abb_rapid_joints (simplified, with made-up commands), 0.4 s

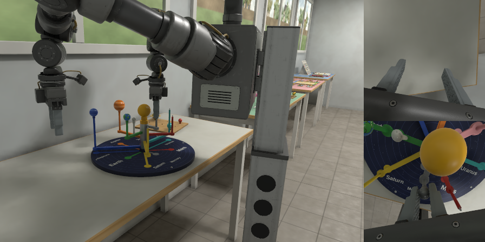R joints 110 2 -106 130 -65 6 20, 339 -44 192, 0 0 -100, 30 -95 0, 18. L joints 125 48 -131 114 -69 16 -159, 474 371 231, 0 0 -100, -77 64 0, 65. Torso joints 721. Base. Camera -93 995 469, 29 -92 -26, -95 -30 3
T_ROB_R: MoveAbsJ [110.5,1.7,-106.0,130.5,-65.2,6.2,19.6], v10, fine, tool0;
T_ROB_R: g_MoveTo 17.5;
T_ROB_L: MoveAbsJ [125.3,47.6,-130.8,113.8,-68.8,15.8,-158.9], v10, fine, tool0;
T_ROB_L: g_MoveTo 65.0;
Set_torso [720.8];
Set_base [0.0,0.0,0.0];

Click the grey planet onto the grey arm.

T_ROB_R: MoveAbsJ [108.5,1.2,-107.4,129.5,-65.2,4.1,18.8], v20, fine, tool0;
T_ROB_R: g_MoveTo 8.0;
T_ROB_L: MoveAbsJ [125.1,47.4,-130.9,113.4,-68.7,15.9,-159.2], v10, fine, tool0;
